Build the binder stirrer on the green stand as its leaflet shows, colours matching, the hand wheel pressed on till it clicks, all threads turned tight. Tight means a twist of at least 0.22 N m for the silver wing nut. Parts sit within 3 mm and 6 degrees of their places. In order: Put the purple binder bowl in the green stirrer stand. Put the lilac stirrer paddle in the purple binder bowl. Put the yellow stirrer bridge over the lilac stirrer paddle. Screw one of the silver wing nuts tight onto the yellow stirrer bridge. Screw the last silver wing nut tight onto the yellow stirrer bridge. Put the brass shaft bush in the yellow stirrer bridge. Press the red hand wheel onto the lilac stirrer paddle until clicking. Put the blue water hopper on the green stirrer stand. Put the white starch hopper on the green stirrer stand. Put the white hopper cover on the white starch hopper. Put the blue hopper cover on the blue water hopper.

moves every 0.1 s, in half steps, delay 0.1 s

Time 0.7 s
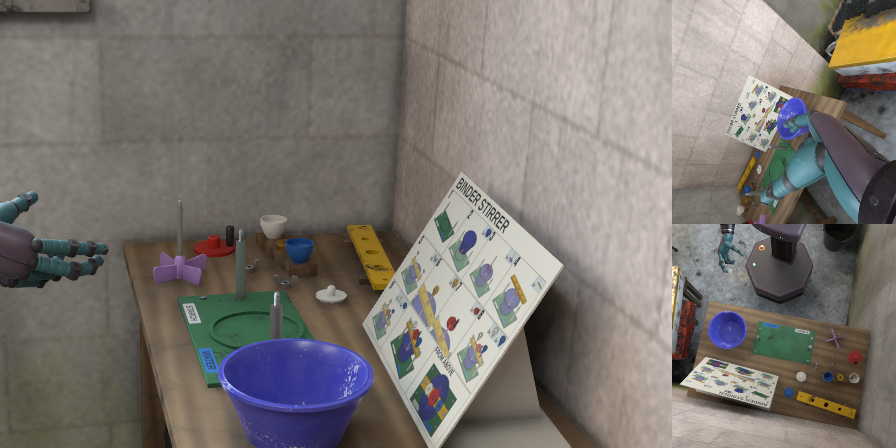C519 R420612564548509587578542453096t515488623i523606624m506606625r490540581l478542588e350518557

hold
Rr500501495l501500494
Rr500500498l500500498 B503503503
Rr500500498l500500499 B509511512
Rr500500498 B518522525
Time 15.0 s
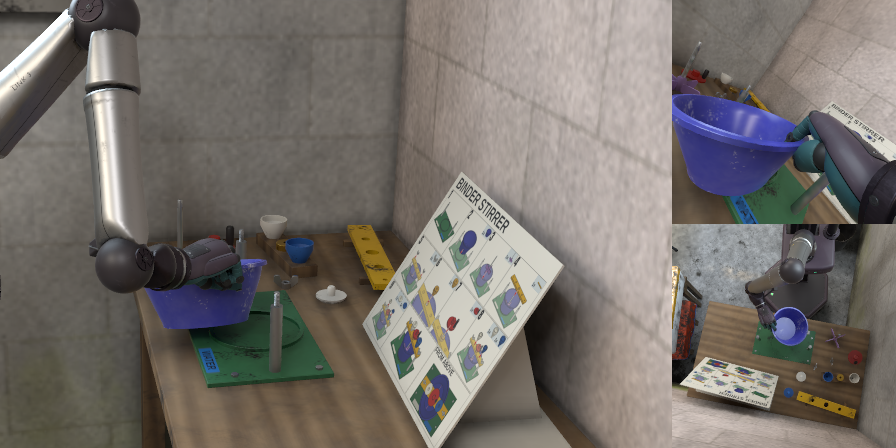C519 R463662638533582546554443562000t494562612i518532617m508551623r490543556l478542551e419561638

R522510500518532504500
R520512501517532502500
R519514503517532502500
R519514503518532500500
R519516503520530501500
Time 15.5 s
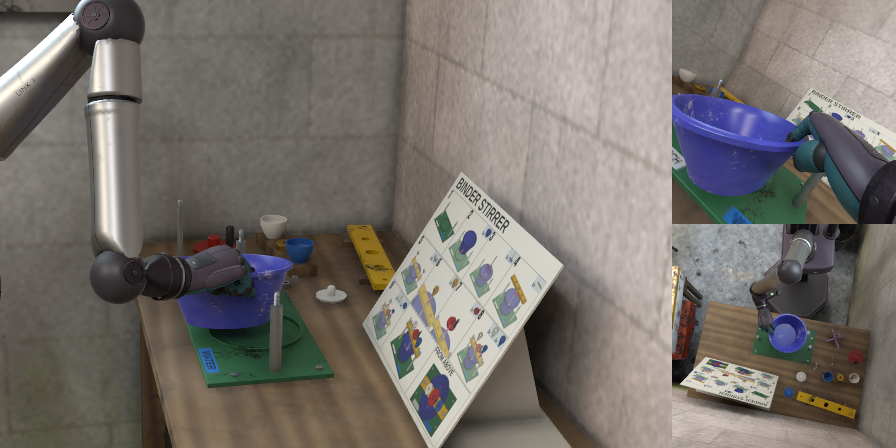C519 R468664638542577548568438540000t494562612i518532617m508551623r490543556l478542551e421564637

R517518502518530500500e521526502
R517520502518530500500
R516520503516530499500
R511516501512522499500
R504508500
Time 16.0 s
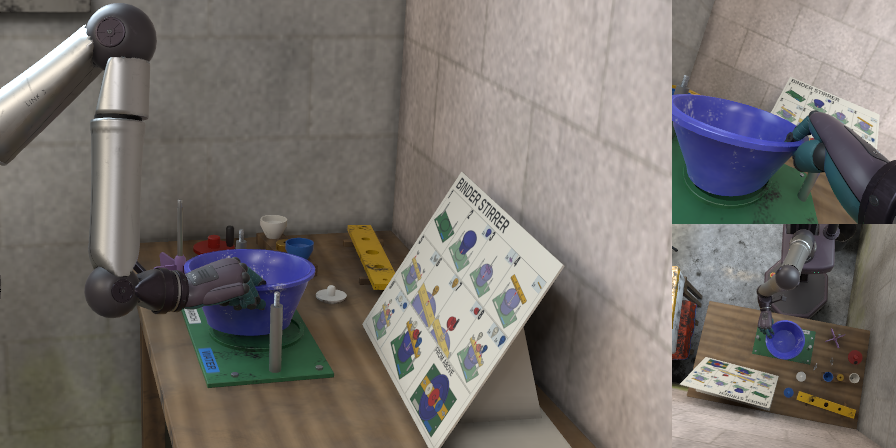C519 R473668639553571547574434515000t494562612i518532617m508551623r490543556l478542551e426569637

hold
hold
hold
R488498503503488499500
R475498506503476499500
R466500506503468499500
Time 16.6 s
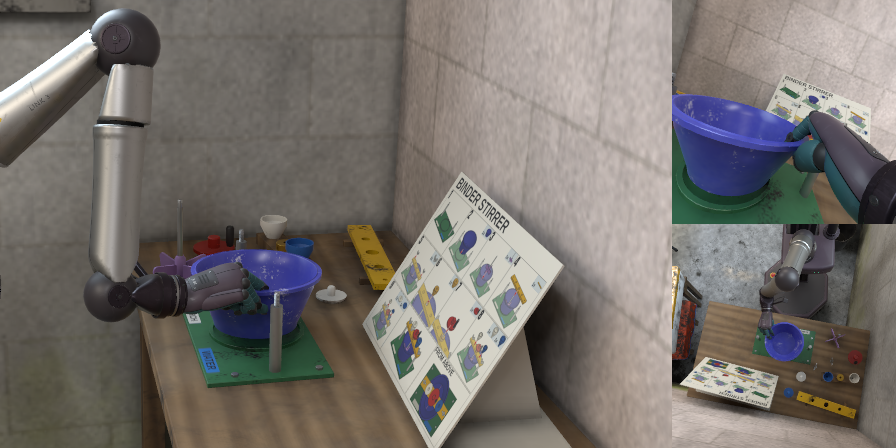C519 R472668639553570548574434514000t494562612i518532617m508551623r490543556l478542551e427570636

R465500507504466502500
R466500506504466502500
R468500507504466502500
R468502507503464499500
R470504507504464500500
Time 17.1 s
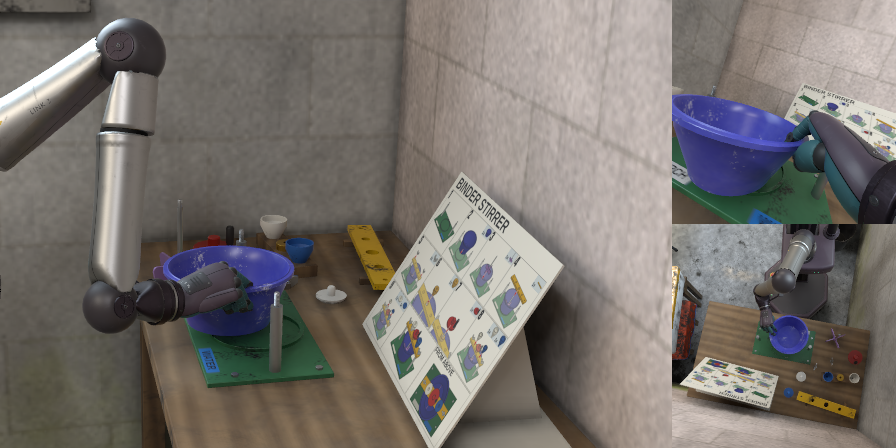C519 R465669641539569561568434531000t494562612i518532617m508551623r490543556l478542551e429573634

R472510507504468502500
R478514505504472502500e514522485
R485512504502482501500e508514484
hold
hold
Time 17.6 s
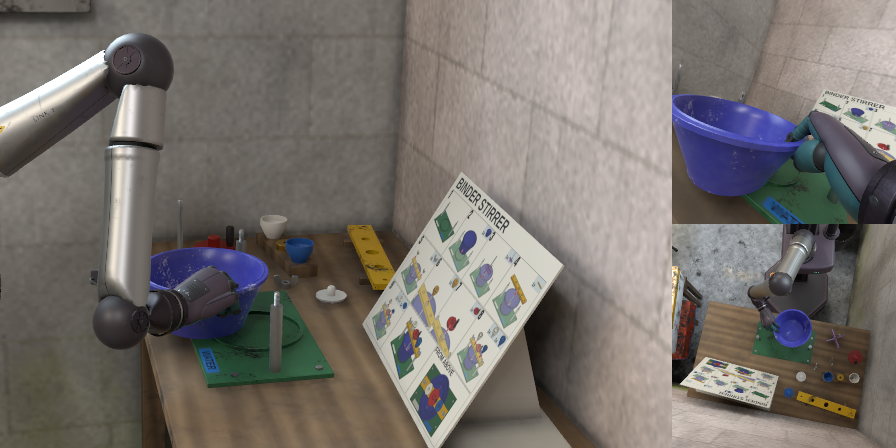C519 R460671643526568569561434543000t494562612i518532617m508551623r490543556l478542551e431577631

hold
Rt522520489i500499499m496483489
Rt520510497i502508504m497490494r500500502l500499501
Rt516487508i506525509m498507500r500499504l501498503
Rt515467512i506537510m500517502r500499506l501498505
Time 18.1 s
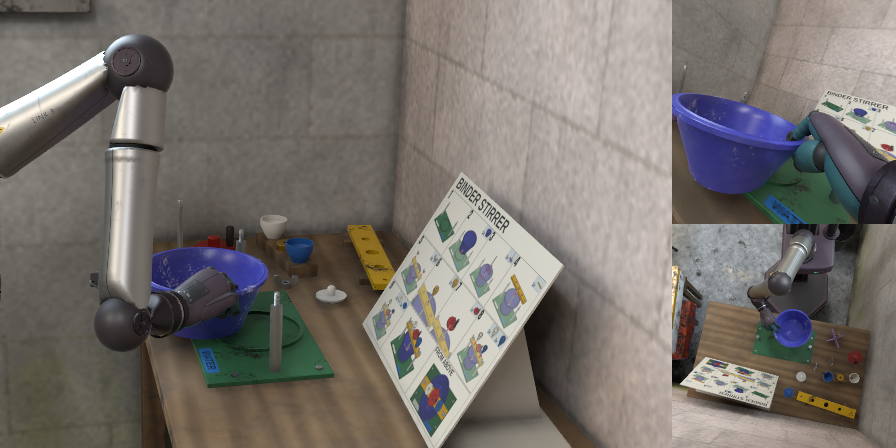C519 R459671643525568569561433543000t492559612i520540621m505552624r490542558l478541552e431577631

Rt519464512i503531505m501519502r500499505
R498500499t519464507m501519501
Rt514480502r500500502l500500502
Rt506495501m500503500r500500502
Rt501503500m500498500r500500502l500500502
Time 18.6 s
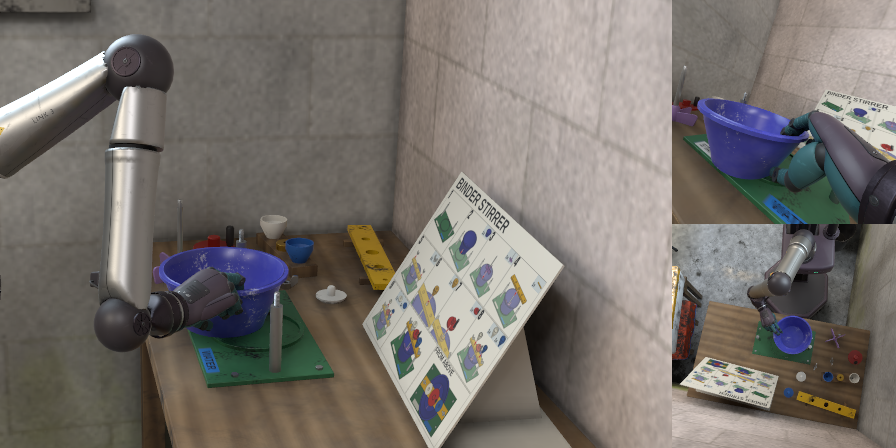C519 R459671643525568569561433543041t517517624i523571626m507575625r490541563l478540557e431577631

Rt498505500m500496500r500500502l500500502
hold
Rr500499501
Rr500499501
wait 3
R492492494493494496500e491482491
R488486488485488495500e481466484
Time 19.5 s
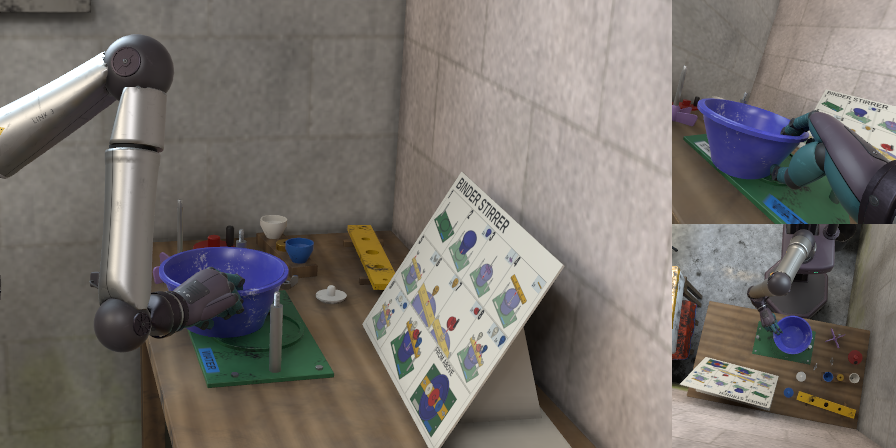C519 R459671643525568568560434544034t515522625i523571626m507571625r490540566l478539559e431577630

R483482485479484492500e476460490
R479482488478484491500
R477484493477484489500
R474486498477484489500
R471488504477484489500
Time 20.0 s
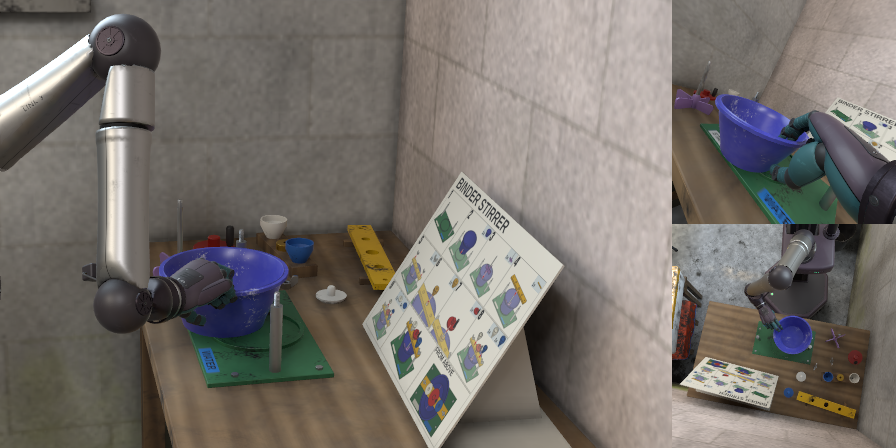C519 R455668640523577559550438561034t515522625i523571626m507571625r490540566l478540559e426569631

R471490508477484489500
R471492513477486489500
R473494514479488488500
R481496511486490493500
R488498505
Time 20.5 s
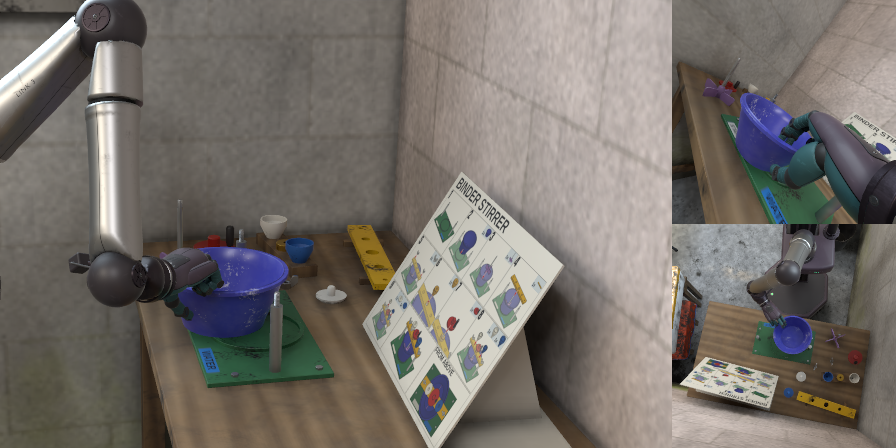C519 R450667642524584549538445575034t515522625i523571626m507571625r490540566l478540559e421563636

R497498501498498499500
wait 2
R498500499
Rt500505500i500494500m500495500
R498498499
R497496501t500505500i500494500m500495500
R496496500t500505500i500494500m500495500
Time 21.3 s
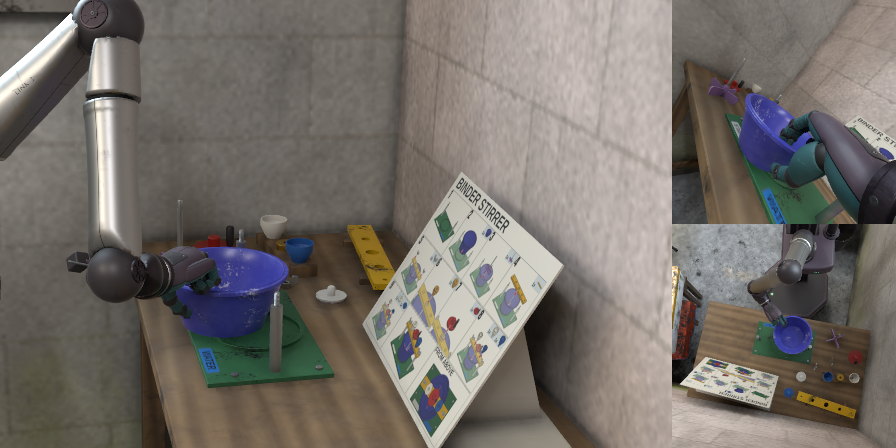C519 R449667643524584548537446575026t515526625i523566626m507567625r490540566l478540559e420563637

Rt500505500i500494500m500495500
Rt500505500i500494500m500495500
Rt500505500i500494500m500495500
Rt500505500i500494500m500495500
Rt500505500i500494500m500495500
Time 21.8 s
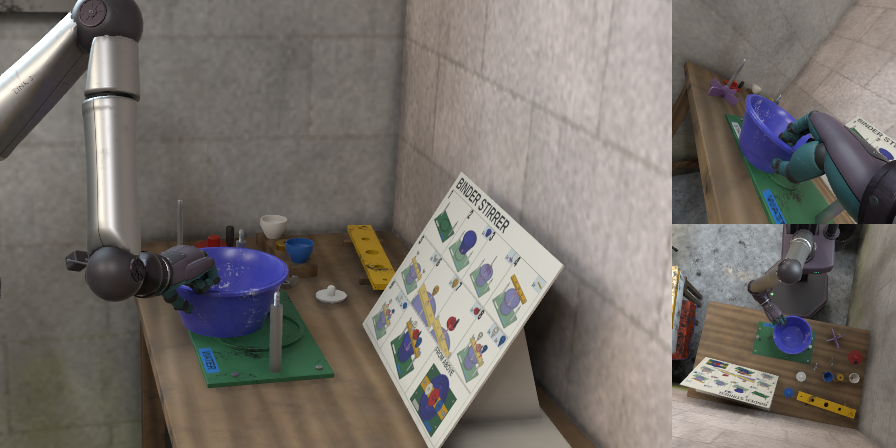C519 R449667643524584548537446575011t515533625i524558626m507560625r490540566l478540559e420562637

Rt500505500i500493499m500495500
Rt500505500m500495500
Rt500501500i500499499m500495500
Rt500507498i499496499m499498499
Rt502518493i497491497m499494496r500500497l501500498
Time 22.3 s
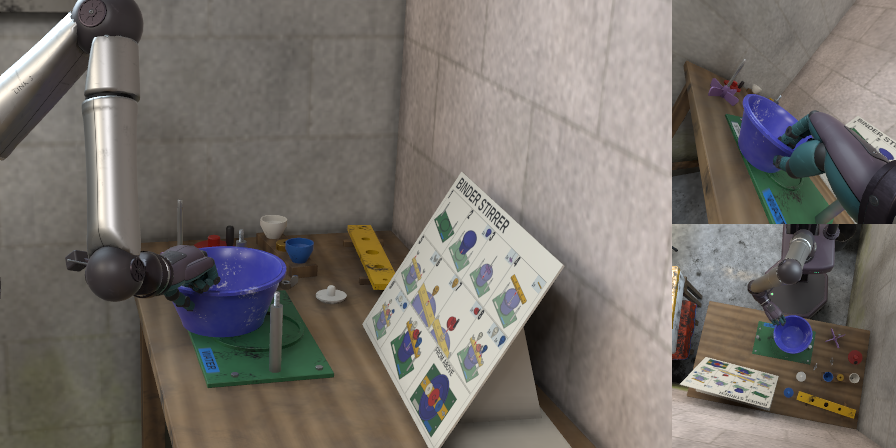C519 R449667643524584548537446575002t515536625i524553626m507554626r490540566l478540559e420562637

Rt503527488i496486494m499490493
Rt503528487i496485493m499488493r500500497l501501497
Rt504528487i496484493m499487493r500500497
R504490493500502500500l501500498
R511484486r500500497l500500498
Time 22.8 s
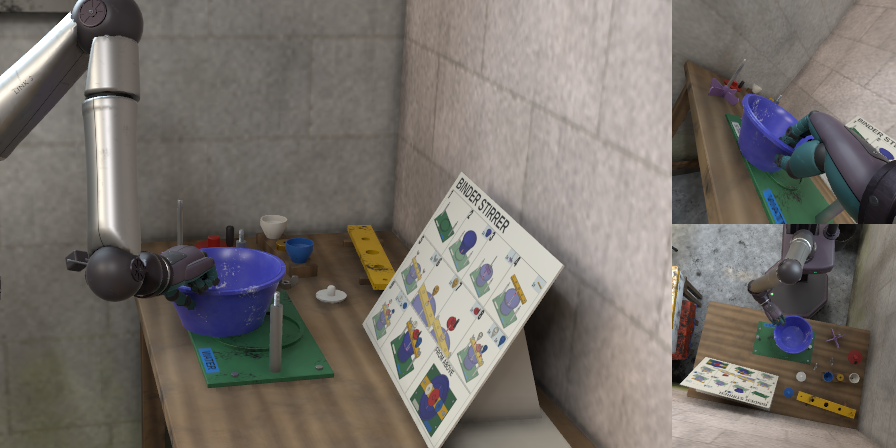C519 R449667643524584548537446575000t515539624i519552625m508553625r490540562l479540556e420562637

R523482480501504498500m497489494r500500497l500500498
R534488481501506498500
R540492482501508498500m497490495r500501497l500501498e507506499
R543496485500508500500
R540498486500506500500
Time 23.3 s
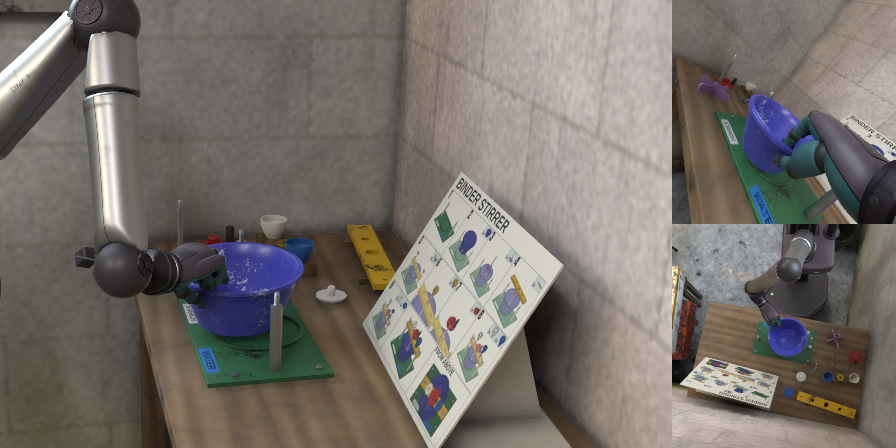C519 R456664639526584547540446574000t515538624i517551625m507551624r490541558l478541553e420562636

R537500487500506500500t505528487m499491495r500501499l500501498
R525500490
R512498495
Ri502484493r500501499
hold
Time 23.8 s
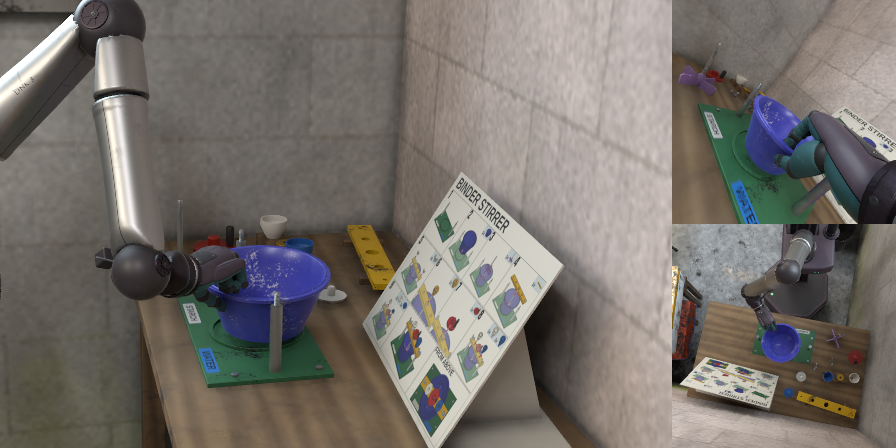C519 R462664637527584546543446573000t515539624i517551625m506551624r490542557l478542551e421563636

hold
hold
R497498501m498485492r499501500
R493496505498500499500
R489494508496500498500
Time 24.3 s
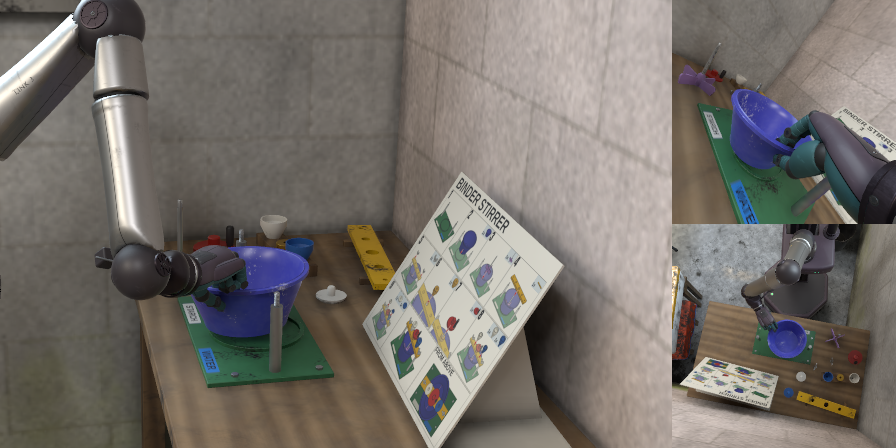C519 R462664637527584546543446573000t517538624i527549625m509554626r490543556l478542551e421563636

R487494509494500499500t503529487i492485492m496487492
R488494507494500499500
R488496507
R491496505497500501500t505528487m496488494
R495500502
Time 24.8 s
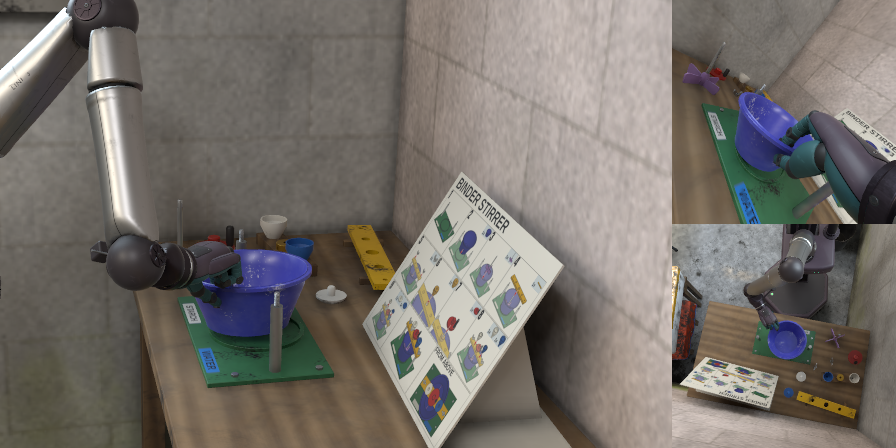C519 R459664639528586543542449575000t516539624i522551625m509553625r489543556l478542551e418560638

R498504499
R498510499
R500512500
R498512499
R498512499
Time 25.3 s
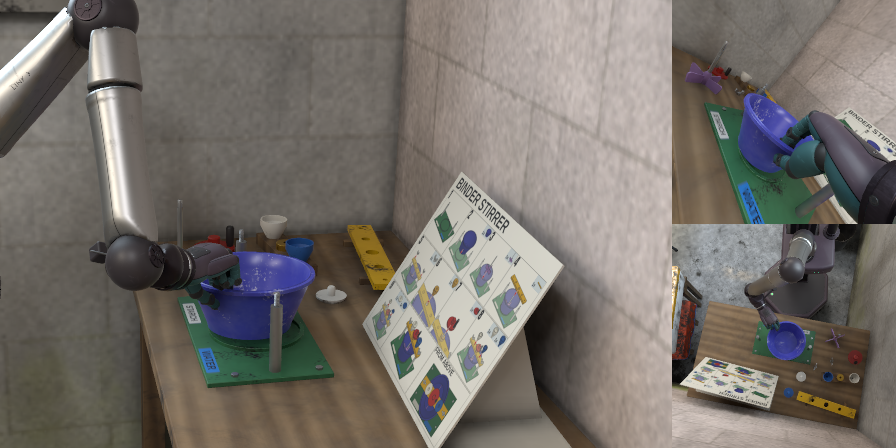C519 R459665639527587542543450575000t516539624i522551625m507553625r489543556l478542551e419561638

R498512499t506528487
R498512499
R498512499
R497498501
Ri497481491m499491495
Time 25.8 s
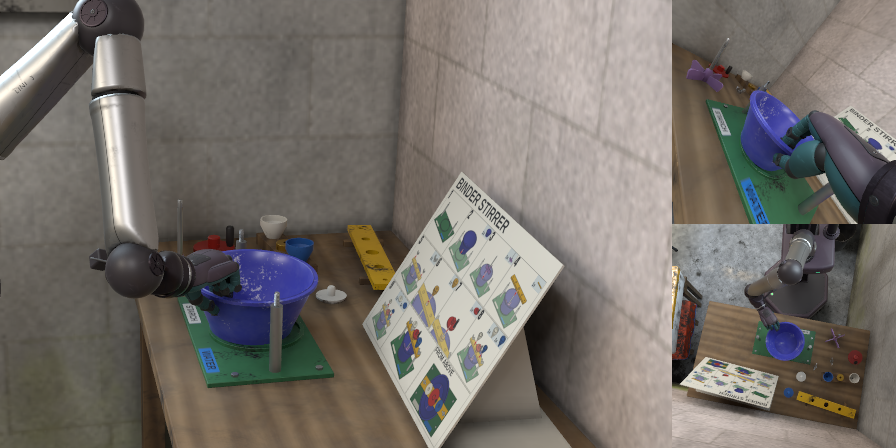C519 R459668639527586542543450575000t518539624i522552626m507552625r489543556l478542551e421563638

R498490499
hold
hold
hold
R498492499i496480490m498492496
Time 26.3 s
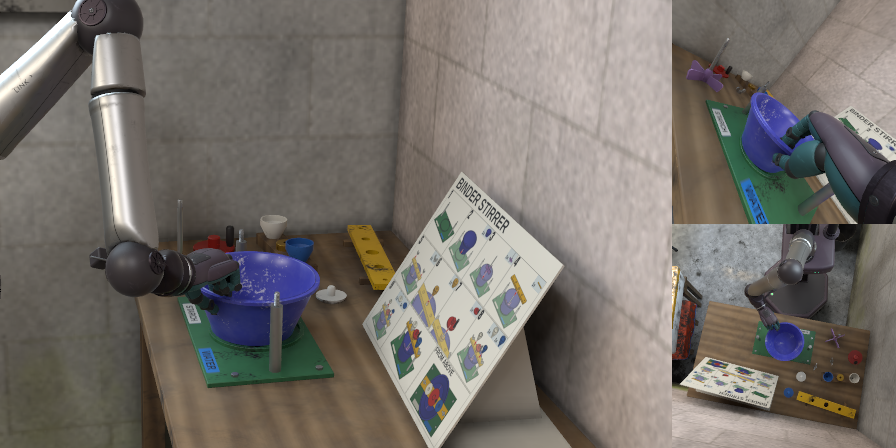C519 R459667639527587542543450575000t518539624i523552626m508552625r489543556l478542551e420562638

R498488499
hold
hold
hold
R498498499501500498500
R502498496500500496500
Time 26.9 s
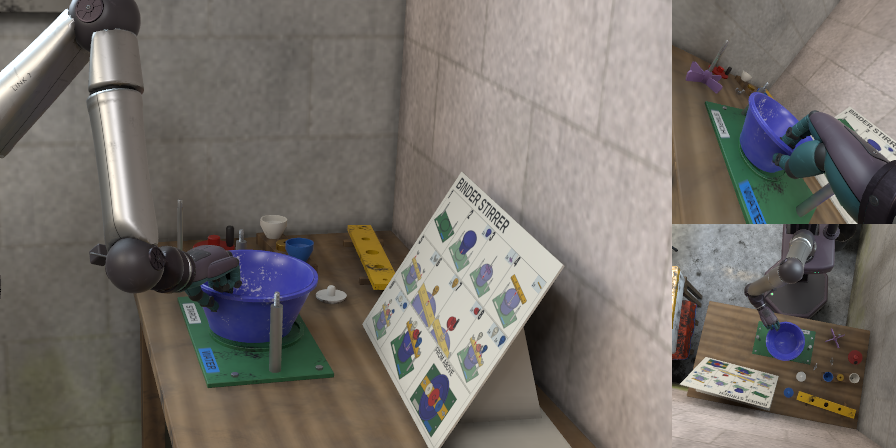C519 R459666639527586542543450575000t518539624i523552626m507552625r489543556l478542551e419561638

R505498494
R509500491498500495500
R508500493498500495500
R505502494
R502502496
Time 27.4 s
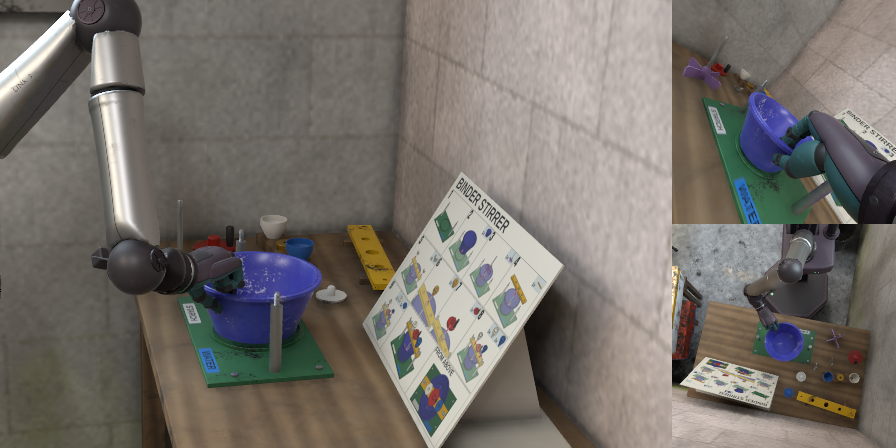C519 R461666638530586541541449576000t518539624i523552626m507552625r489543556l478542551e419562637

R501504498501500498500
R498508499
R498510499
R498510499
hold
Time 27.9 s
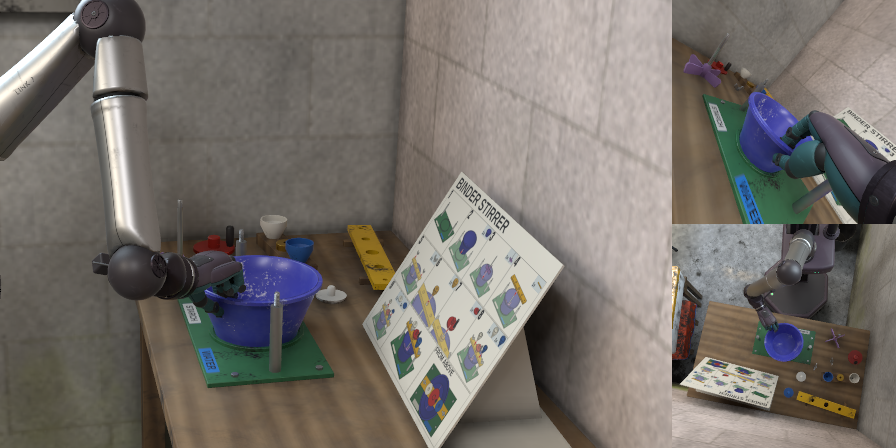C519 R461668638531586541541449576000t518539624i523552626m507552625r489543556l478542551e421563637

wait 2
Rt504525489i496482491m499493496
R498498499t502512496i498491496m499497498
R498496499t500499500i500501500m500501500
Rt500497500i500503500m500502500
Rt500496500i500504500m500504500
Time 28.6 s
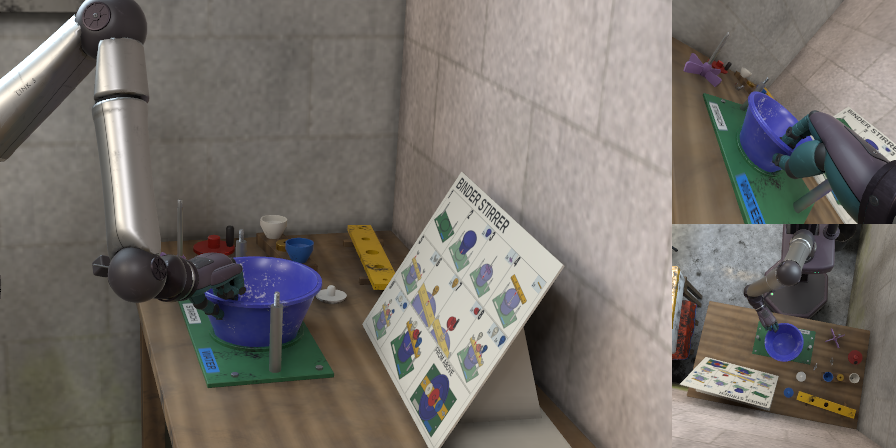C519 R461668638531586541541449576001t518537625i523553626m507554626r489543556l478542551e421563637

Rt499488499i501514499m500514499r500499502l500499501
Rt498485500i500516500m500515500r500500504l501498505
Rt498491500i500512500r500499504l500498504
Ri500505500r501497505l501498504
Rt499501500r501497504l501499504
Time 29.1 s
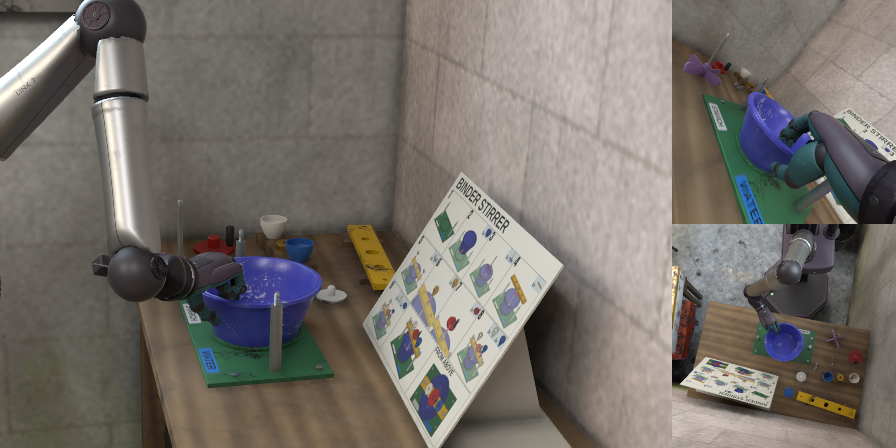C519 R461668638531586541541449576031t516523624i523569625m507569625r490542560l478540555e421563637

R496486498r500499504l501499504
R493466492m499500500r500501503l500500503
R486452489499500502500r500500502
R478452489500502504500l500500501
R468460502500506509500r500500501
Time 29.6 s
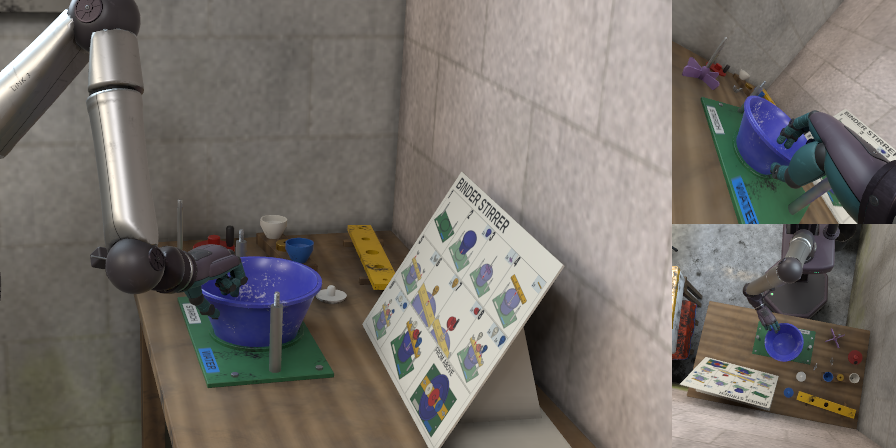C519 R460662637530586541541449576030t515524624i523569625m506570625r490540565l478539559e416558636

R454466522499510515500e443454526
R445468553499514524500
R445466585499516533500
R453464610502520541500
R462466624503520544500
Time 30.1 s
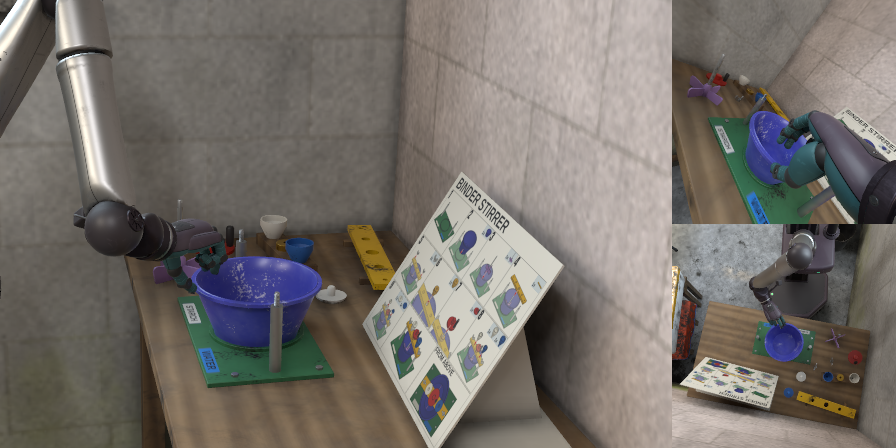C519 R450655646520590539555457572030t515524624i523569625m506570625r490540566l478539560e398546643

R471468628507522546500
R477470629507520546500
R482470629509520545500
R483472630511518546500
R483474630514516545500e464494514
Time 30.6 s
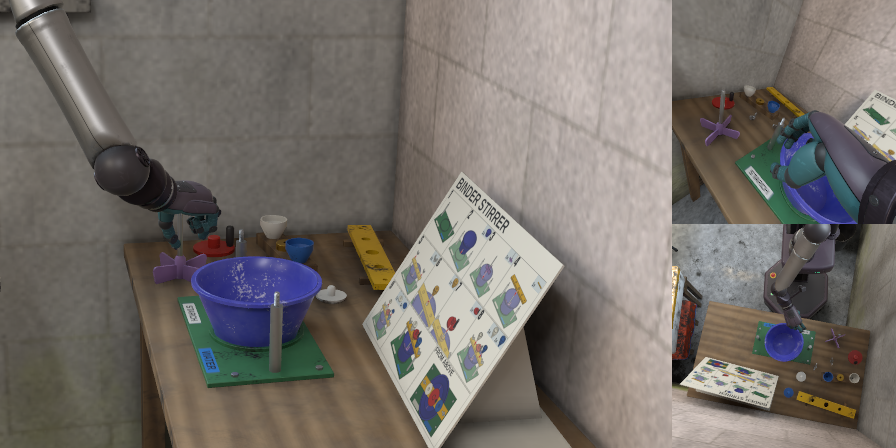C519 R443649674495591541576477560030t515524624i524569625m506570625r490540566l478539560e377538645

R485476631516514541500e479500521
R484478628517512537500e490506526
R483482621516512535500e498508528
R485486604517508528500
R487490585514506522500
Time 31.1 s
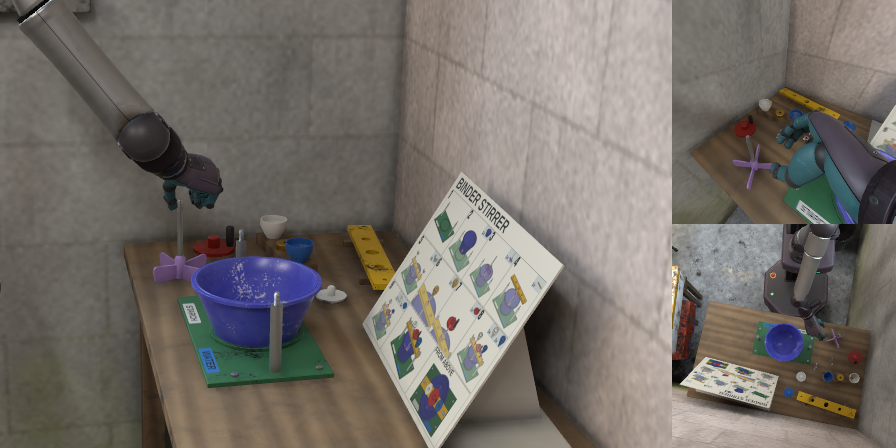C519 R439644702473581552586495551030t515524624i524569625m506570625r490540566l478539560e375539650

R491502560511504514500
R492512539
R496518518503502504500
hold
hold
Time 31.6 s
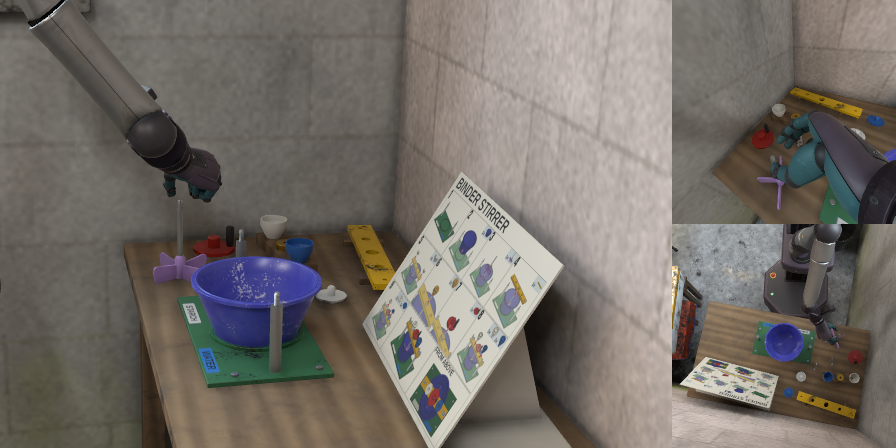C519 R437646713468575557587500549030t515524624i524569625m506570625r490540566l478539560e377541655

hold
hold
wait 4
R496510500t500503500i500499500m500499500
R494526504t500508499i500497500m500496499r500500498l500501499
R491538509t500503500i500499500m500498500r499500500l501500500
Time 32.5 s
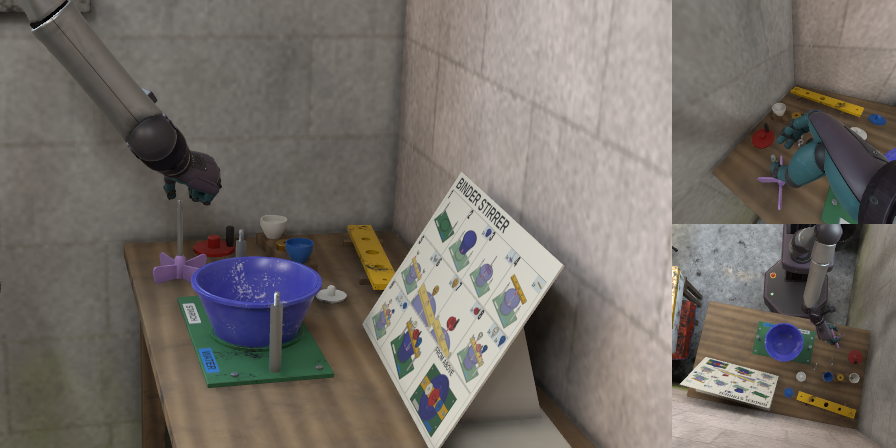C519 R437648714468575557587500549026t515527624i524568625m506568625r490540566l478539559e378542656

R490542511t500498500m501500500
R490538511m500501500r500500501l500500501
R492532507m500501500
hold
R498508499
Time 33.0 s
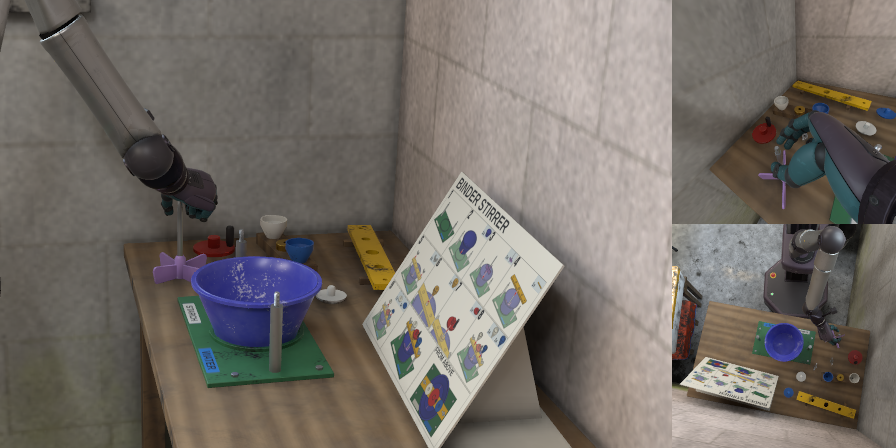C519 R435656716468575557587500549028t515525624i524568625m506568625r490540566l478539560e382545662

hold
hold
R498500499t500505500i500496500m500496500
R497502501
R497504501i500496500m500495500
Rt500504500i500495500m500495500
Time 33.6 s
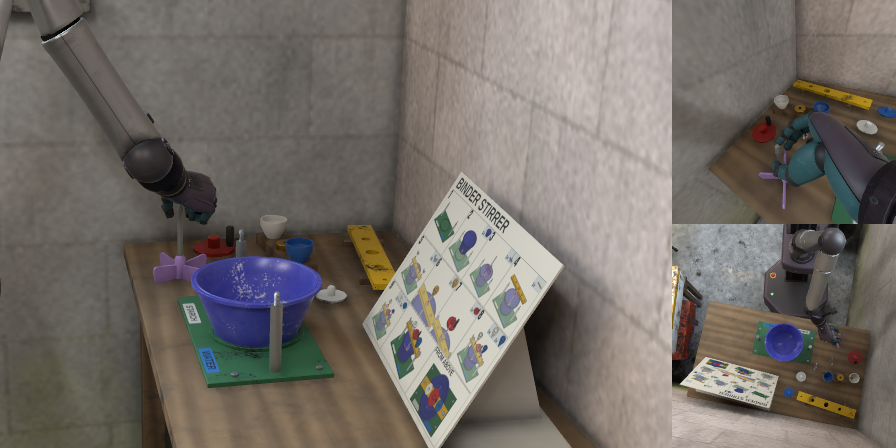C519 R435656716468575557587500549020t515529624i524565625m506565625r490540566l478539560e383546662

Rt500504500m500495500
Ri500495500m500495500
Rt500504500i500495500m500495500
Rt500504500i500495500m500495500
Rt500504500i500495500m500495500
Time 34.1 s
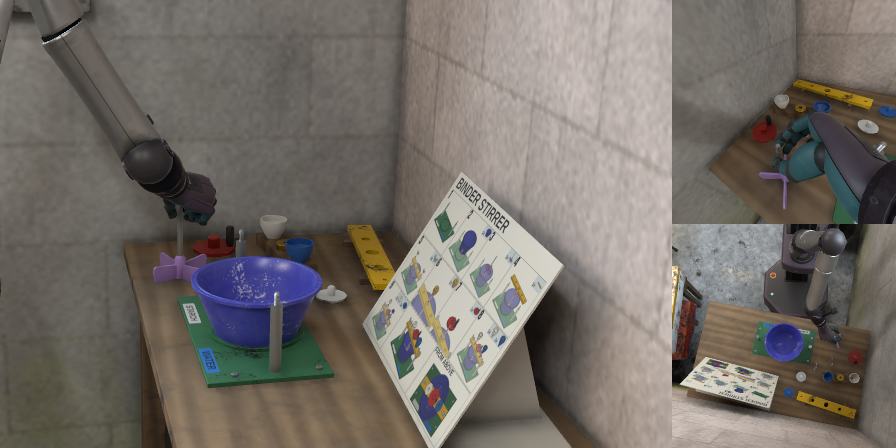C519 R435657716468575557587500549008t516534624i524558625m506557625r490540566l478539560e383546662

Rt499504500i500495500m500495500
Rt500502499i500499499m500499499
Rt500507497i499498498m500498498r500500499l501500499
Rt501511496i499496498m500497497r500500497l501500497
Rt501511496i499495498m500496498
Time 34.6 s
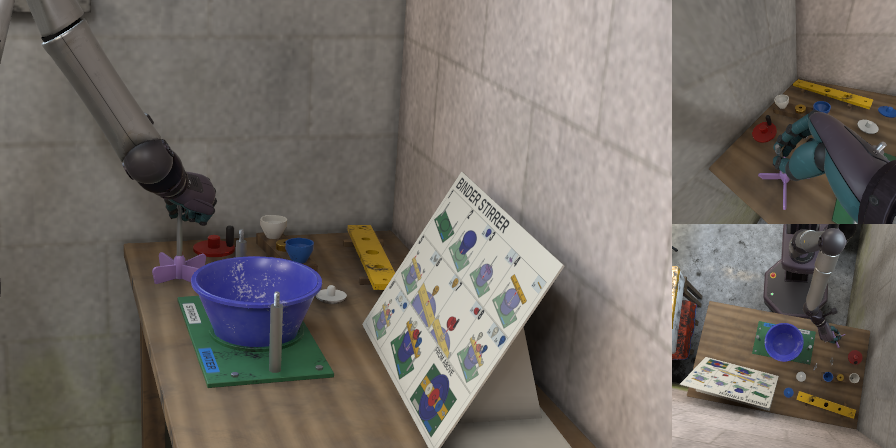C519 R435657716468575557587500549004t515536624i524556625m506555625r490540566l479539559e383546662

R499486497t501510497r500500497l501500497
R499462497501504498500m499495498r500500497l501500497
R501432494501508498500
R504404487498512499500r500500497l500500498
R510388476498514499500r500500497l500500498
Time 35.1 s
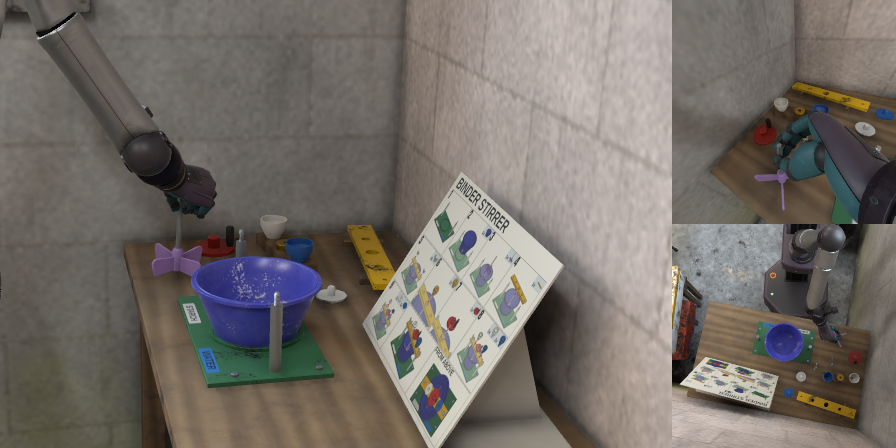C519 R435650716470575558589500546003t515537624i524555625m506555625r490540561l479539555e377541655

R520380463498516499500
R530386448498518499500r500501497l500501498
R540396433496518498500
R547410418496520498500
R553426406496520498500
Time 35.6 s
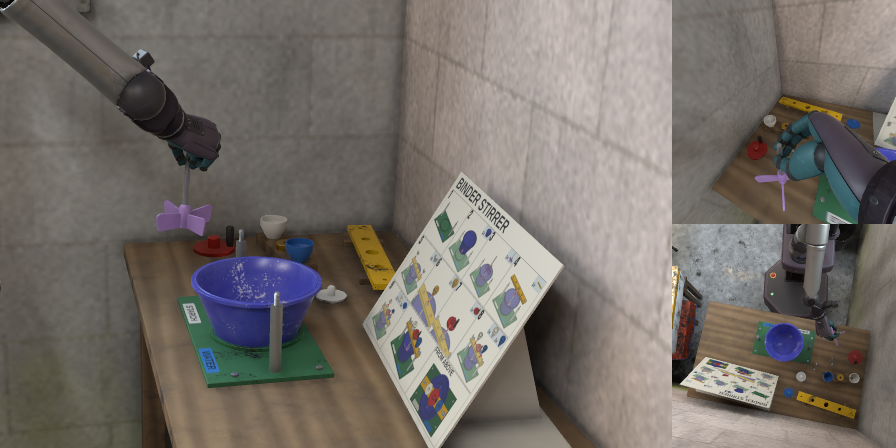C519 R441626707478577560594500535003t515537624i524555625m506555625r491541557l479540552e363534636

R556442398497520501500t502509497i498494498r499501499l500501499
R561458394497520501500
R562472390496520500500
R564482387496520498500r500502499
R566492388496520498500
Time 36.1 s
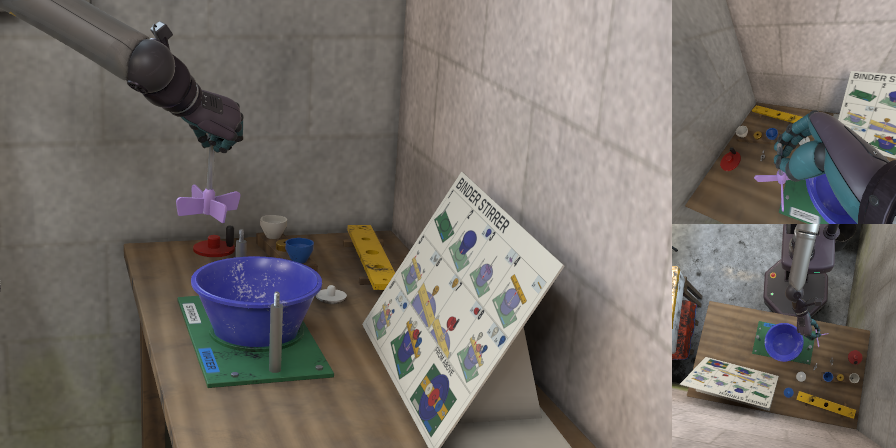C519 R455616685487578561598500520003t515537624i523556625m506555625r490542556l478541551e360533631

R566504388496520500500
R563522393496518500500e548508539
R559542397496518500500
R548562415498518499500
R536578435498516499500
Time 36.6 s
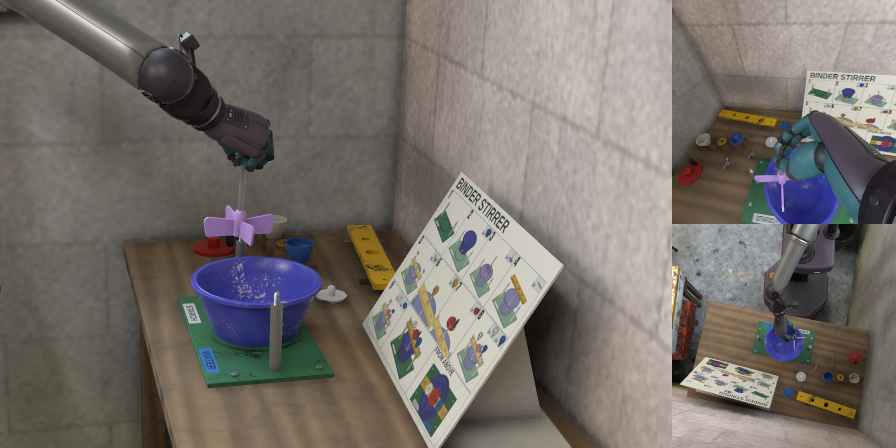C519 R469620663496580560600500507003t515537624i523556625m506555625r490543556l478541551e371535638

R520580459498512499500
R509572478498510499500
R503550490
R497528496
hold
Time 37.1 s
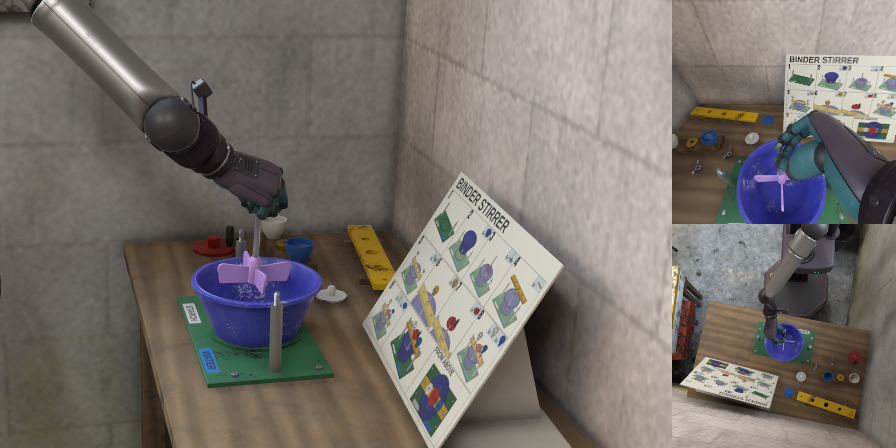C519 R473635656501580559600500499003t515537624i523556625m506555625r490543556l478541551e381539643

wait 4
R498498499
hold
hold
R497516501502504496500
R496534500502510492500
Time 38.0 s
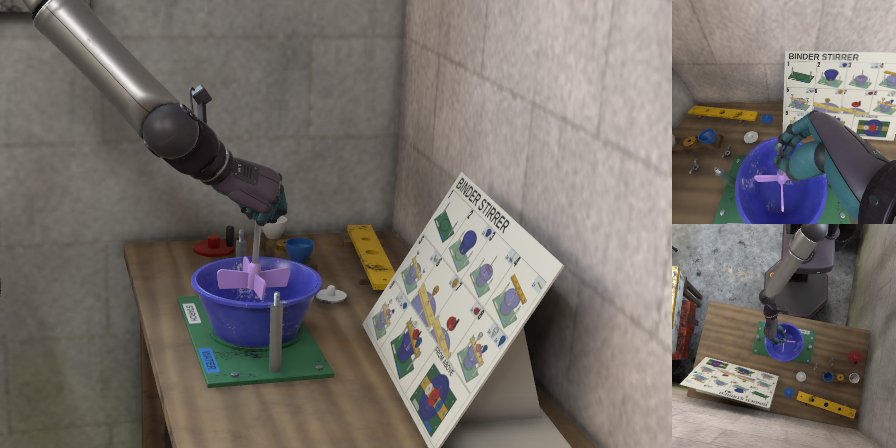C519 R473636656501581559600500498003t515537624i523556625m506555625r490543556l478541551e381539643

R496550500502512492500
R496554498502512492500
R497556496501508494500
R497556496
R496554498e548528530
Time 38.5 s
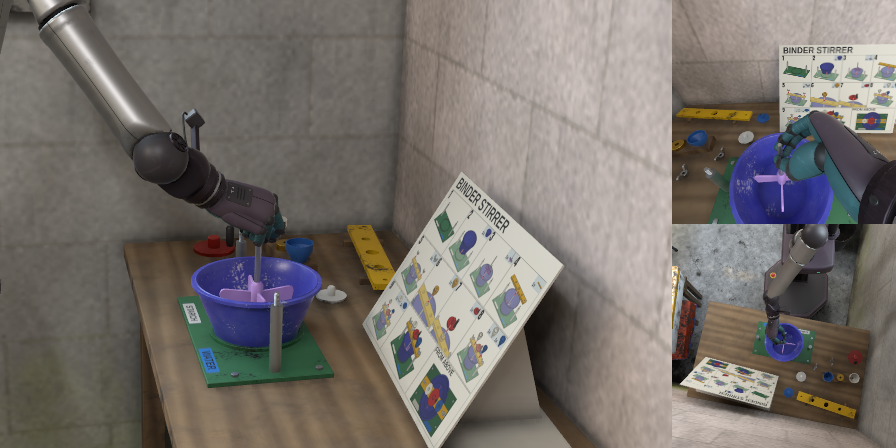C519 R473646656509580560599495491003t515537624i523556625m506555625r490543556l478541551e389542647

R496546498e542528527
R496530498
hold
hold
hold
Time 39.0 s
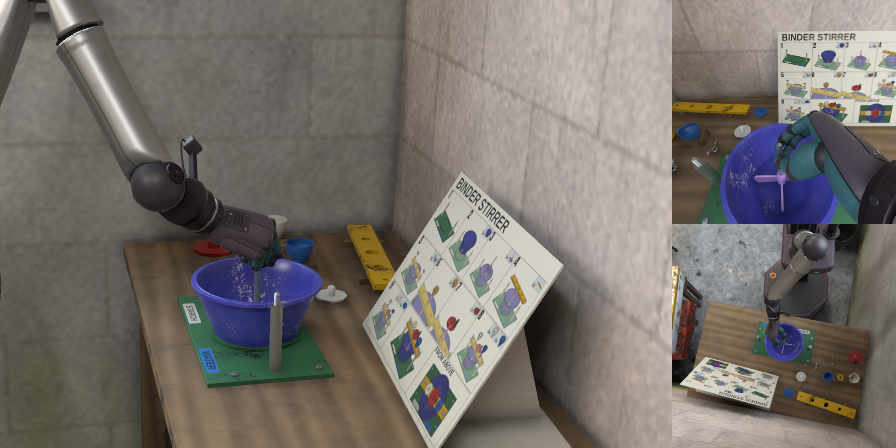C519 R473654656510580560599494491003t515537624i523556625m506555625r490543556l478541551e394546650

Rt501507498i499495498m500496498
R500496500t500502499i500498499m500499499
Rt500499500i500501500m500501500
Rt500497500i500503500m500504500
Rt500495500i500505500m500506500
Rt500488500i500513500m500513500r500498504l500500503
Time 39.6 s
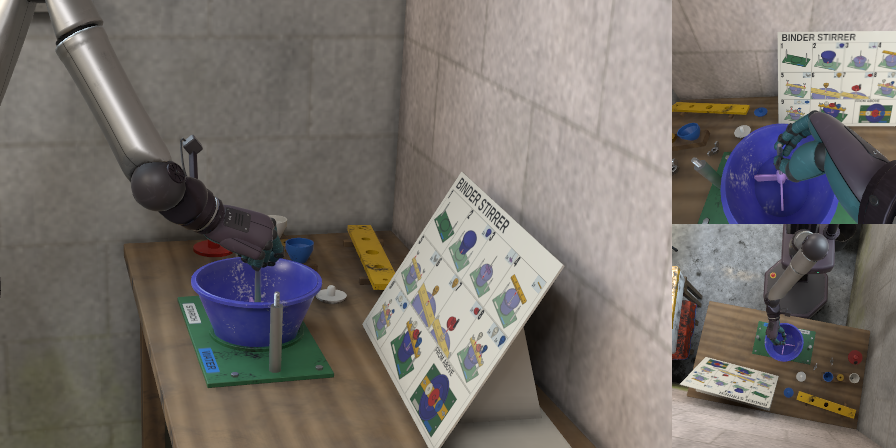C519 R473653656510580560599494491007t515535624i523558625m506557625r490543556l478541551e394546650

Rt500491500i500510500l500499503
Rr500498507l501498506
R497496496t500497500i500503500m500504500r500500504
R497480492t500486500i500514500m501514500r500500503l500500503
R496462485t500485500i500515500m501515500r500500502l500500502
